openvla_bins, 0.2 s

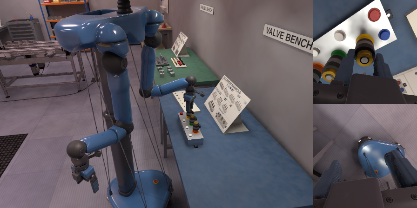R -319 375 959, 3 85 52, -87 -23 43, 94. L 243 31 1512, 4 85 52, 57 -44 69, 38. Base. Camera 959, -3 -86 -52

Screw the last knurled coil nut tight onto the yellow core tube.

128 128 128 128 128 128 255 128 128 128 128 127 128 0 128 128 128
